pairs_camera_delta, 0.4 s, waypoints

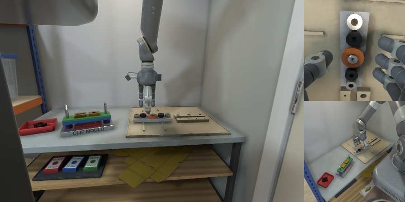R -21 22 731, -1 96 27, -8 -27 96, 71, tips 0 -48 176, 30 46 178, 0 46 178, -30 46 178. Camera 292, 1 -97 -25

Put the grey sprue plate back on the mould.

position x=+24 y=+43 z=+12 grip=+2 thumb thumb_x=+0 thumb_y=+0 thumb_z=+0 index index_x=+0 index_y=+1 index_z=+0 middle middle_x=+0 middle_y=+1 middle_z=+0 ring ring_x=+0 ring_y=+1 ring_z=+0
